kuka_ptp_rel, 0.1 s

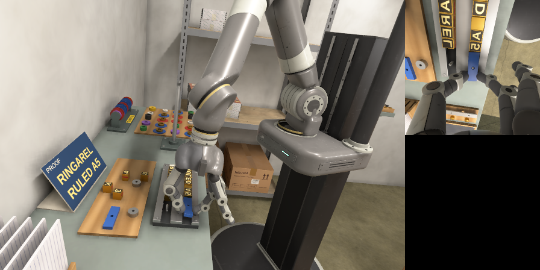R joints 13 27 39 121 -40 40 -127, 509 169 46, 10 5 -99, -95 30 -8, 16, tips 0 -21 176, 30 94 176, 0 19 178, -30 102 174. Torso joints 683. Base. Camera 726 636 463, -40 -83 -39, -91 38 13

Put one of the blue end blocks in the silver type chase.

PTP_REL {A1 -0.40, A2 0.05, A3 -0.42, A4 -0.15, A5 0.03, A6 0.01, A7 1.15}
GRIP(1.4)
